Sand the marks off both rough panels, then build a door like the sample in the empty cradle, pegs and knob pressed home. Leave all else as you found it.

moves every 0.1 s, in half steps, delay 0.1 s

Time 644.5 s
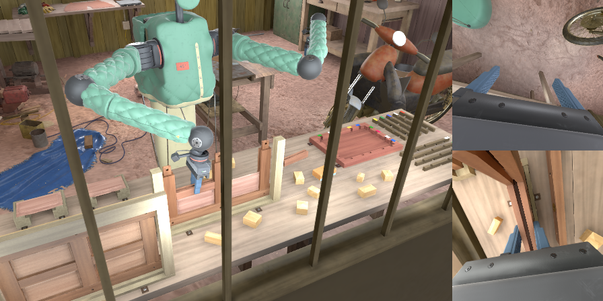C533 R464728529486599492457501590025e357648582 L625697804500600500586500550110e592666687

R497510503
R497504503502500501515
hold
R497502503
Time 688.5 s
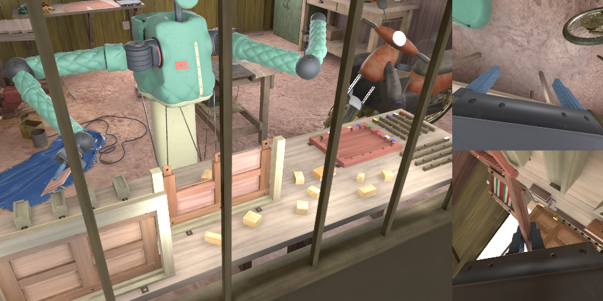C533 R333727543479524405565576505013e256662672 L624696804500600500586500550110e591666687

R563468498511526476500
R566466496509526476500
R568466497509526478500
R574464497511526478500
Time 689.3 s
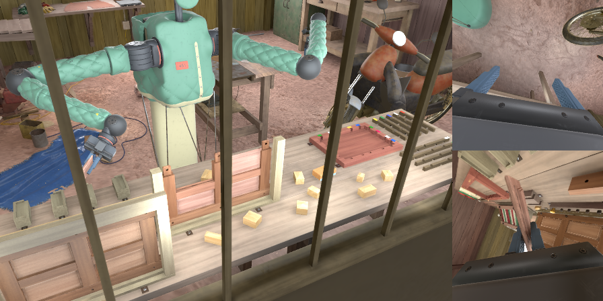C533 R363714541457551425586550485013e273663638 L624696804500600500586500550110e591666687

R583464495509526476500e574476411 Le494506492
R581464495509526476500
R583460493511526476500
R585466496511526476500
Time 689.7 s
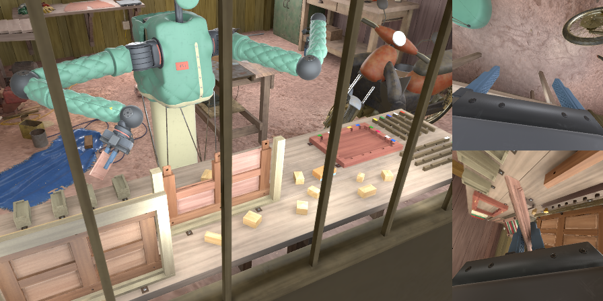C533 R381707539454565439589535471013e287658620 L624696804500600500586500550110e592666687

R587466494511526476500
R585464494511526478500
R587462494511526476500e580480440
R587464496511526476500e578480446
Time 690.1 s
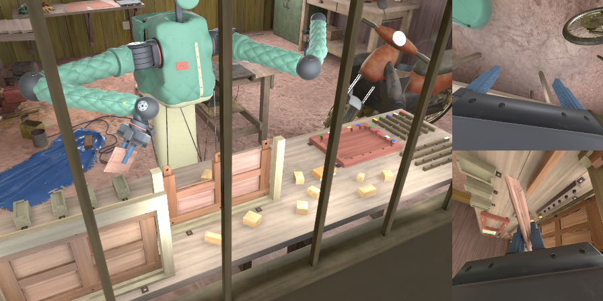C533 R400700537456578454587523455013e303654607 L624696804500600500586500550110e592666687

R587464494511526476500e584484448
R587464494511524478500e581490453
R585462494509524478500e577492458
R585464496509526476500e576492462
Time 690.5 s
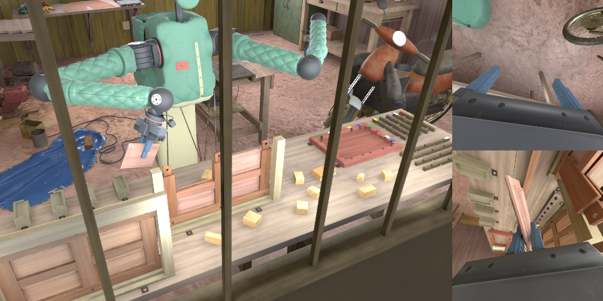C533 R419693535463588469580513441013e318650597 L624697804500600500586500550110e592666687

R585464496511526476500e575496464
R585464496511526476500e577496466
R583464495509526476500e571498471
R580464497509526476500e568500474
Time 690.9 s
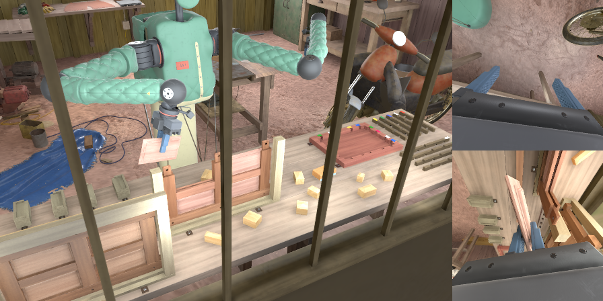C533 R438686534475595484568505426013e332648590 L624697804500600500586500550110e592665688

R578462498511526476500e565498477
R576464497511526476500e567500478
R570470496509524478500e562504481
R562478495508522479500e553508484
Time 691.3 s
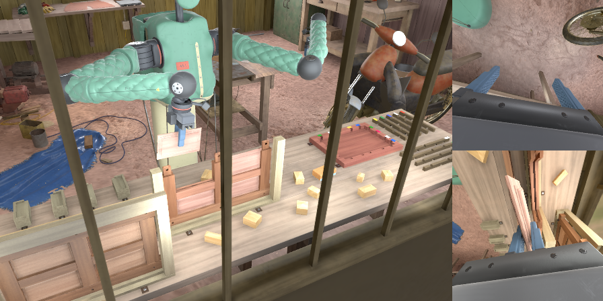C533 R455679533490599495552501415013e344647586 L625697804500600500586500550110e592665688

R545494490506514485500e546510486
R529506488503508490500e539510488
R514512489501504496500
R504510493
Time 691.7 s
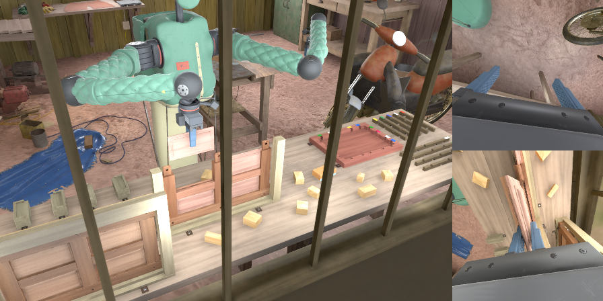C533 R464679530500600500544500410013e351648584 L625697804500600500586500550110e592665688

R501504496
hold
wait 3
R495498503
hold
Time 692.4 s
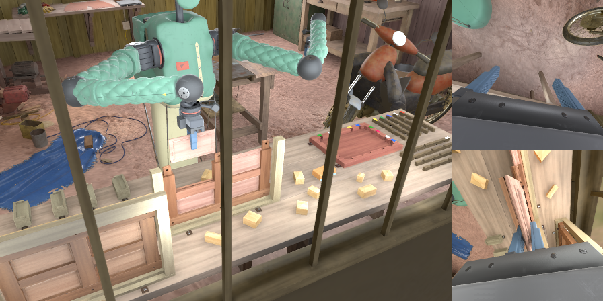C533 R465681529499600500543500410013e352649583 L625697804500600500586500551110e592666688

hold
hold
hold
R499498504499500498500
R496502505
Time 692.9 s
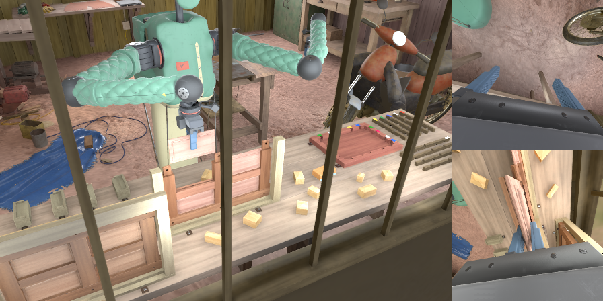C533 R464681529500600500543500410013e352649583 L625697804500600500586500550110e592666688

R497506503
R499506502
R499508502
R498508501
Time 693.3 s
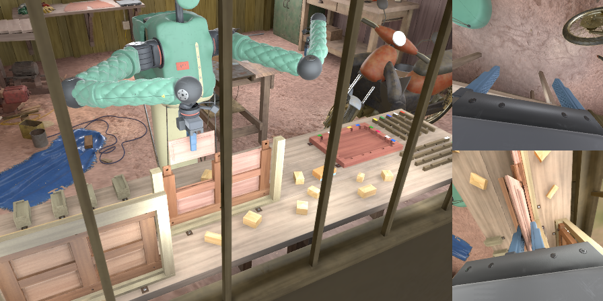C533 R464683530501600499543499410013e351650584 L625697804500600500586500550110e592666688

R498508501
R498508501
R499508504
R499508504
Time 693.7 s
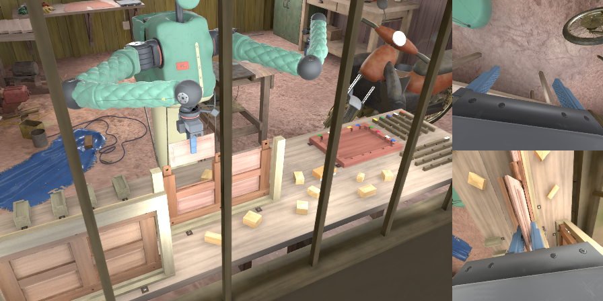C533 R464685529500600500543499410013e350652584 L625697804500600500586500550110e592666688

R498506501
R498506501
R499508502
R499508502
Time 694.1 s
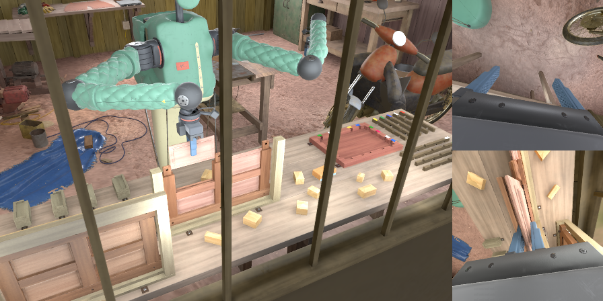C533 R464688530500600499543499410013e350653584 L625697804500600500586500550110e592666688

R498508501
R498508501
R499508504
R499508504
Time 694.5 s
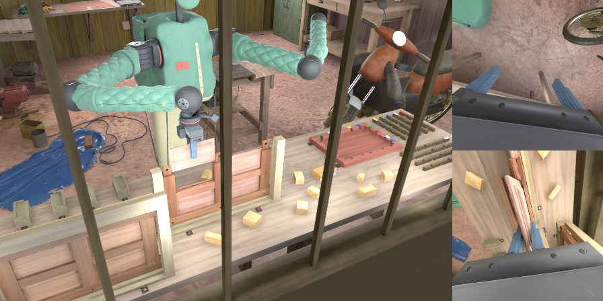C533 R464690529501600500543499410013e350654584 L625697804500600500586500550110e592666688

R498508501
R498504501
R498500501
R499498502
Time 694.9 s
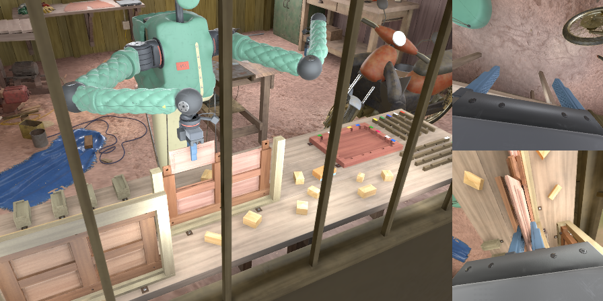C533 R464692530501600500543499410013e350655584 L625697804500600500586500550110e592666688

hold
hold
R498506501e511502497
R498518501
R498534501
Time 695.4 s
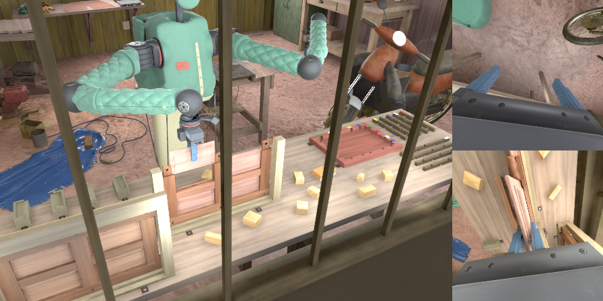C533 R464693529501600499543499410013e350655584 L625697804500600500586500550110e592665688

R499548502
R499554502
R498554501
R498548501e514520496
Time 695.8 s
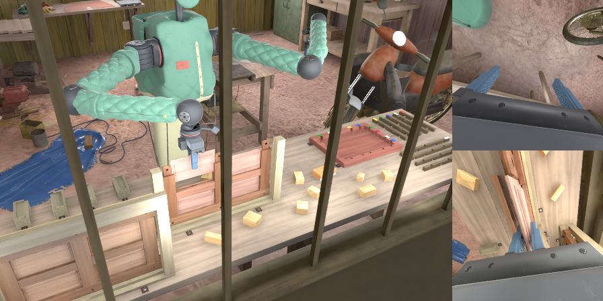C533 R464703529500600500543499410013e349659584 L625697804500600500586500550110e592665688

R498538501
R499528502
R499518502
R499512502
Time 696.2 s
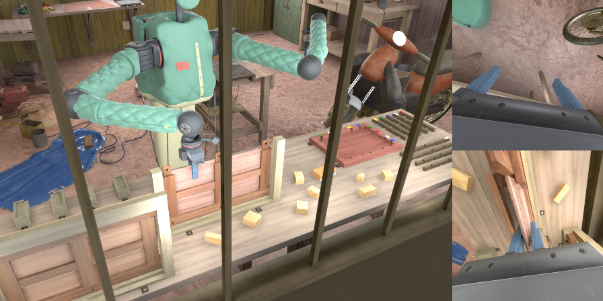C533 R464713529500600500543499410013e349662584 L625697804500600500586500550110e592665688

R498510501
R498512501
hold
hold
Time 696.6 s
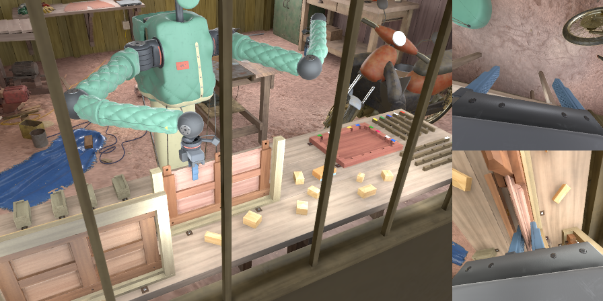C533 R464713529500600499543499410013e349663584 L625697804500600500586500550110e592665688

R498506501
R497502503500500500515
R497500503
hold
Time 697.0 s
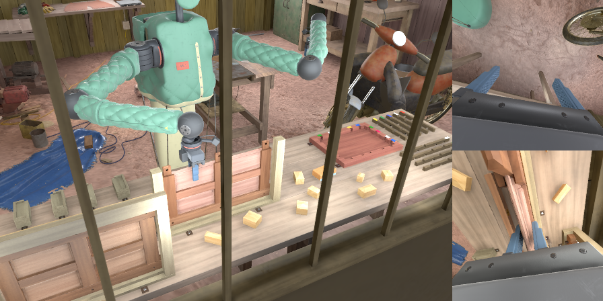C533 R464714529500600499543499410028e349663584 L625697804500600500586500550110e592666687

hold
hold
hold
hold
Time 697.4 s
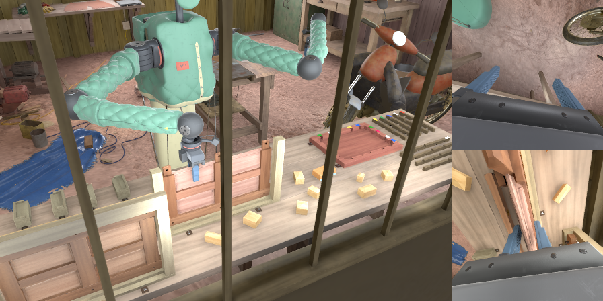C533 R464714530500600499543499410028e348663584 L625697804500600500586500550110e592665688

hold
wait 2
R499484502
R499468502
R497446503
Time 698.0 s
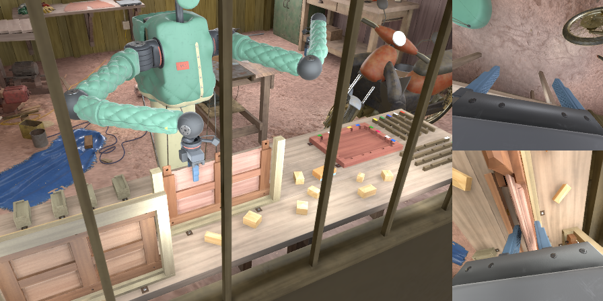C533 R464713529500600499543499410028e349663584 L625697804500600500586500550110e592665688

R493430508502500501512e513474498
R482430520
R466442532500500500500
R446474541
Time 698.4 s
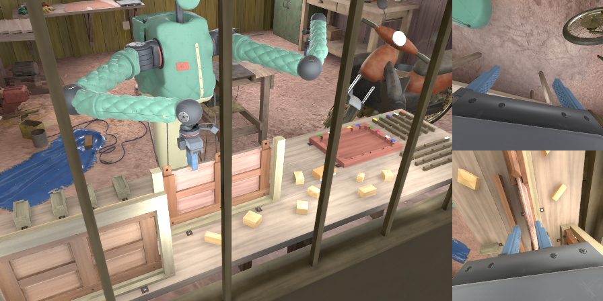C533 R463700531500600500543500410040e347657584 L625697804500600500586500550110e592666688

R429506544
R423534536
R424554524e441522522
R434570512e452522521
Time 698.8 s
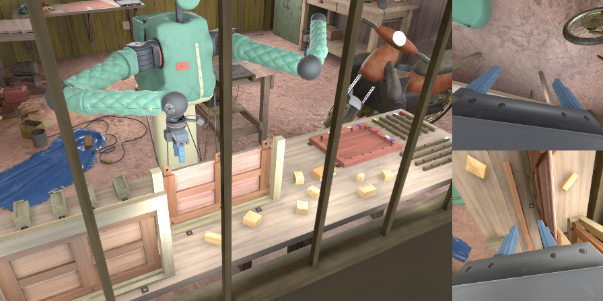C533 R449700540500600499543499410040e332659589 L624697804500600500586500550110e592666688

R442580506e466528517
R454588501e475536514
R461590499e480532511
R466594501e492534506
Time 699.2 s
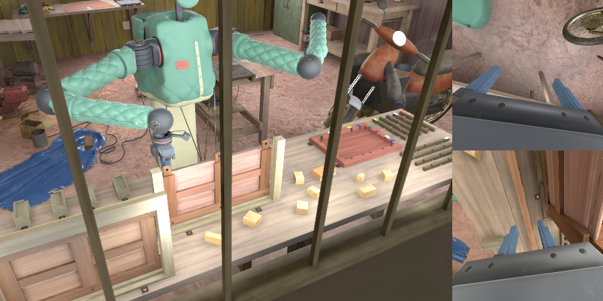C533 R437718541501600500544499410040e321664595 L624696804500600500586500551110e592665687

R475590501e499530502
R483588501
R485584502
R491560502500502500500
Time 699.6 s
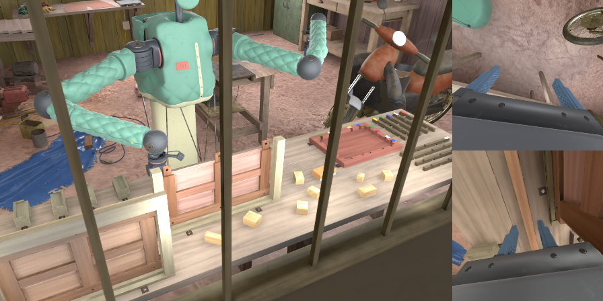C533 R431739540500600500543500410040e317670597 L624697804500600500586500550110e592666688

R495536503
R499514502
hold
hold
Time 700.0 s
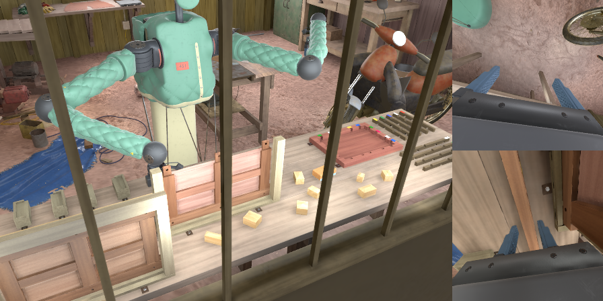C533 R429749540500600500543500410040e317673597 L624696804500600500586500550110e592666688

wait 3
R501496502
hold
R501496502
hold
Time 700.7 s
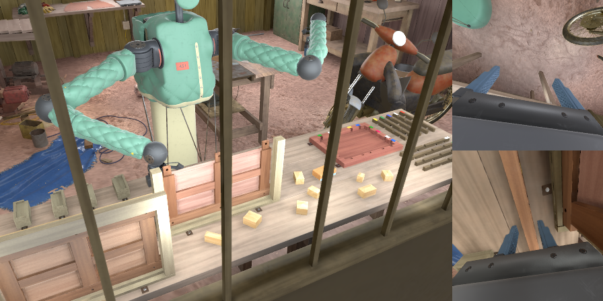C533 R430749540500600500543500410040e317674597 L624697804500600500586500550110e592666688

hold
R499504502
R499514502
R499528504
R499538504
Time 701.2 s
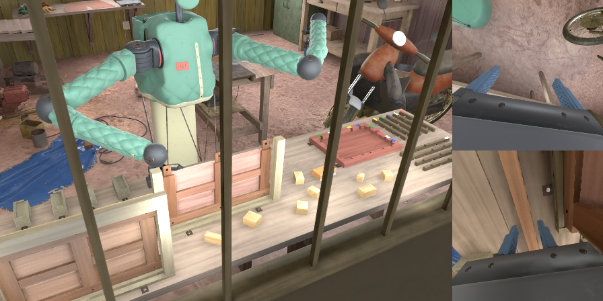C533 R430751540500600500543500410040e318674597 L624697804500600500586500550110e592666688

R499540502
R499536502e522510490
R501526502e519508491
R501514502
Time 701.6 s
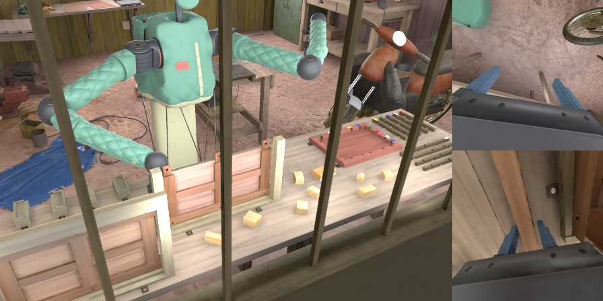C533 R430760540500600500543500410040e319677597 L624696804500600500586500550110e592666688

hold
hold
R499496502500500500460
hold
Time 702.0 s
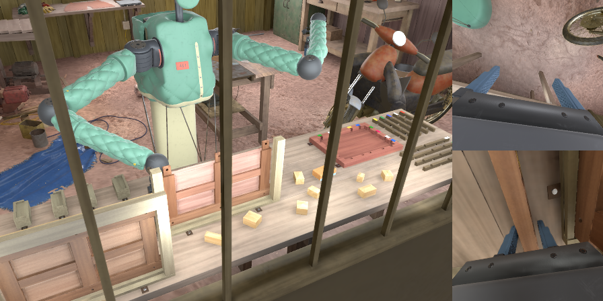C533 R430762540500600500543500410040e319677597 L624697804500600500586500550110e592665688

hold
hold
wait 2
R499486502
R499474502
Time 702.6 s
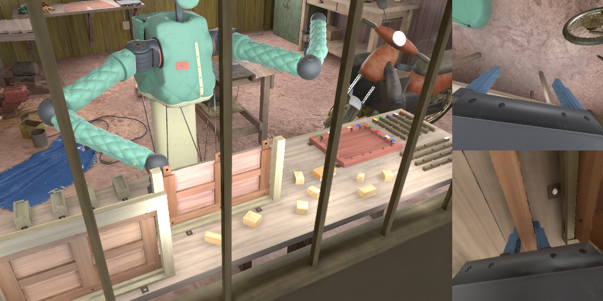C533 R430762540500600500543500410026e319677597 L624697804500600500586500550110e592665687

R499454504
R498436508499496502500
R494422519499490502500
R488418532500484500500
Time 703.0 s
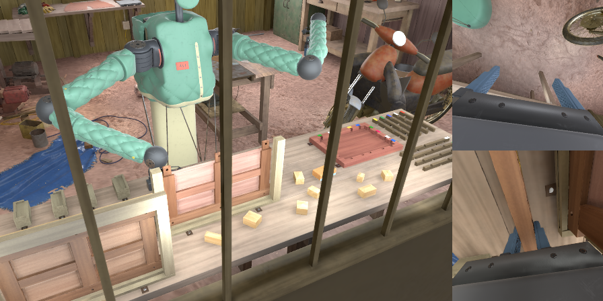C533 R429752541500600500545500411026e318675597 L624696804500600500586500550110e592665688

R483418549501476498500e476470512
R480420561500468500500
R481420563500464500500
R484422560502464501500
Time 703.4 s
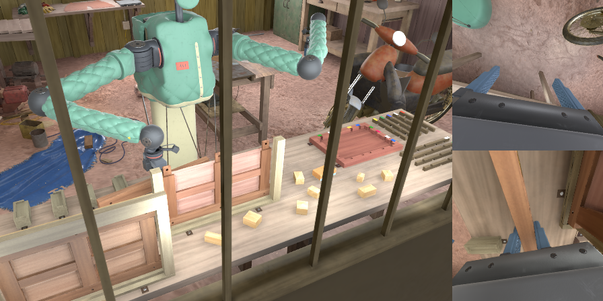C533 R425735552500600499562499422026e310669601 L624696804500600500586500550110e592665688

R487426559502464501500
R492428556500464500500
R497430553500464500500
R497432551501464502500
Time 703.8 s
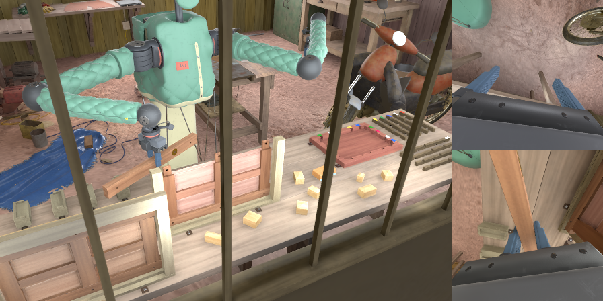C533 R423720564500600500581499442026e304665606 L624696804500600500586500550110e592666687

R500434548502464501500e503480497
R505436545500464500500
R509440540500464500500
R510444536500464500500
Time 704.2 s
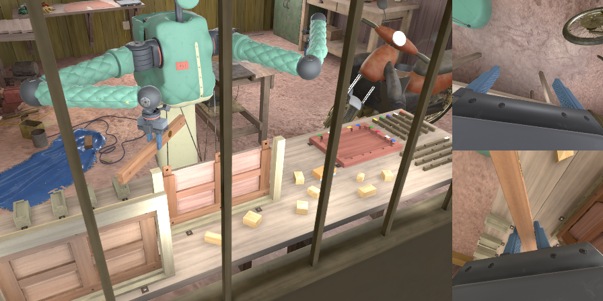C533 R423707574500600500594500466026e301661607 L624696804500600500586500550110e592666687

R513444535500464500500
R515446534500464500500
R517450528500464500500
R520452525500464500500
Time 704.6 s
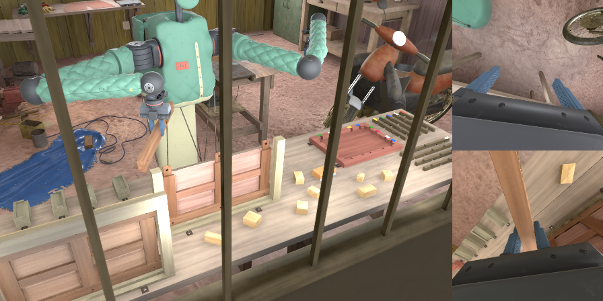C533 R426696581500600500600500494026e303658606 L624697804500600500586500550110e592666687

R521456521500464500500
R524458517500464500500e531486478
R527460516500464500500e534486477
R528462512498466499500e538488476
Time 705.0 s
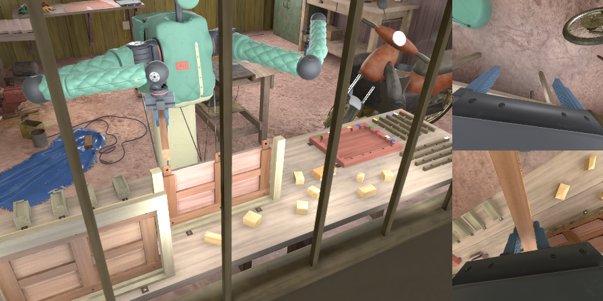C533 R431687584500600501597500522026e307655603 L624697804500600500586500550110e592666687

R529466508498466499500e543488475
R529470507500466500500
R532470503500464500500
R534472499500464500500
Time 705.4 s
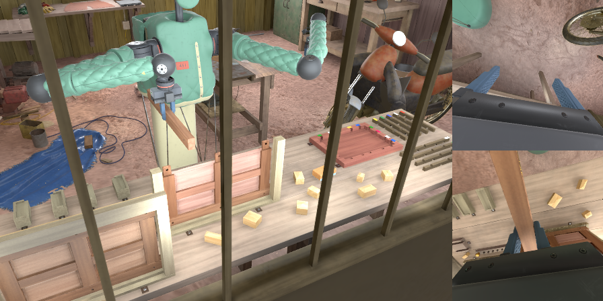C533 R438681586500600501588500548026e314653599 L624697804500600500586500550110e592666687

R537474496498464499500
R535476494498466499500
R536480492500464500500
R537482488500464500500
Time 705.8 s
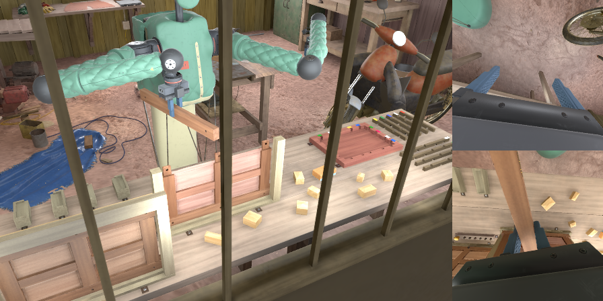C533 R445677584500600500571500570026e322651594 L625697804500600500586500550110e592665687

R539484482500466500500e550492477
R542486479500464500500
R540488476498464499500
R539490474498466499500
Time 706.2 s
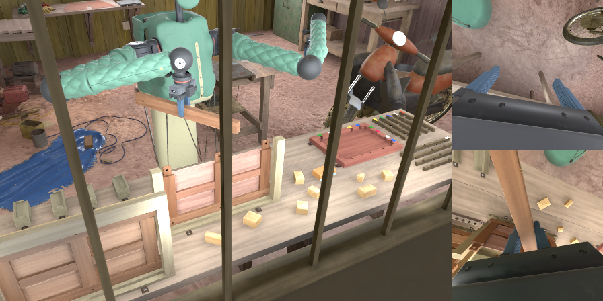C533 R454675580499600501549500587026e331650590 L625697804500600500586500550110e592666687

R540492470500464500500
R541496468500464500500
R540498464499466498500
R539500459499464498500
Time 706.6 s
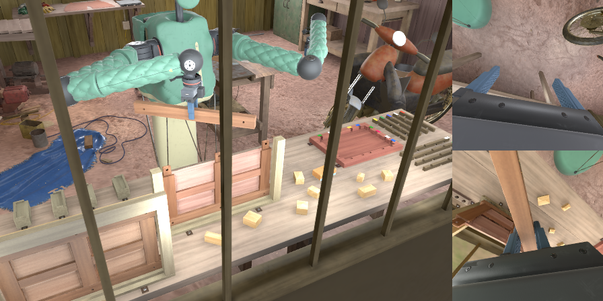C533 R463674573499600500523500597026e341650586 L625697804500600500586500550110e592665688

R540502457500464500500e557500483
R541502454500464500500
R542504450498464499500
R538508449498466499500
